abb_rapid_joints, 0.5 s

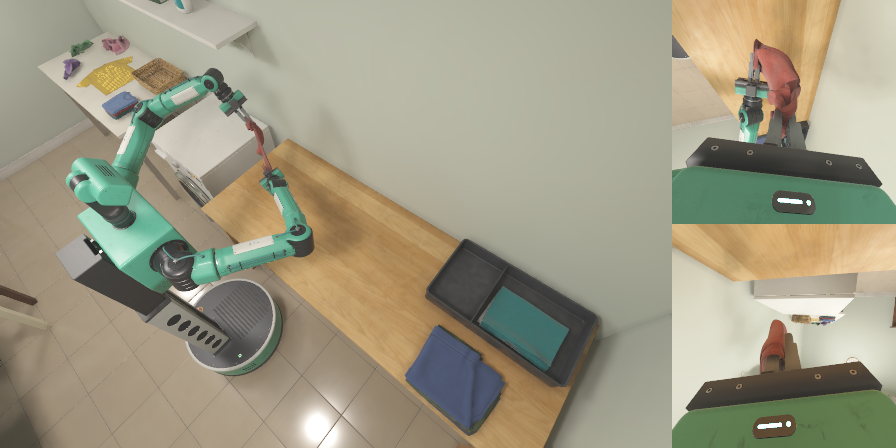R joints 83 32 -102 97 -76 10 -38, 642 55 240, 30 86 -41, -95 22 -23, 4. L joints 104 34 -78 81 109 -83 126, 678 107 509, 17 -47 -87, 94 -19 28, 7. Torso joints 711. Base. Camera 143 -981 1415, 35 41 -84, 66 -75 -8
T_ROB_R: MoveAbsJ [82.8,32.1,-101.7,97.2,-76.4,10.1,-38.1], vmax, fine, tool0;
T_ROB_R: g_MoveTo 3.9;
T_ROB_L: MoveAbsJ [104.1,33.9,-78.4,81.4,109.0,-82.5,126.1], vmax, fine, tool0;
T_ROB_L: g_MoveTo 7.1;
Set_torso [711.3];
Set_base [0.0,0.0,0.0];

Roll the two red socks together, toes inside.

T_ROB_R: MoveAbsJ [82.4,32.1,-101.9,96.9,-68.9,9.2,-26.1], vmax, fine, tool0;
T_ROB_R: g_MoveTo 0.4;
T_ROB_L: MoveAbsJ [104.2,33.2,-79.0,82.0,107.9,-82.3,127.7], vmax, fine, tool0;
T_ROB_L: g_MoveTo 7.2;
Set_base [0.0,0.1,0.0];
